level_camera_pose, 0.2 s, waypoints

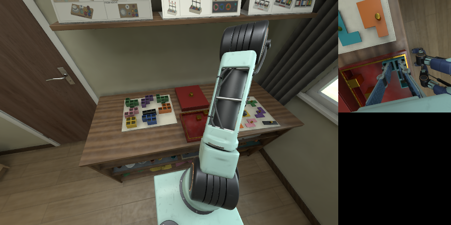R 358 673 427, 1 100 1, 17 1 -98, 22. Base. Camera 733, 0 77 64, 100 0 0
R589668357501600501517501402022 B500500500

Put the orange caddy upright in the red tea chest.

R589664357
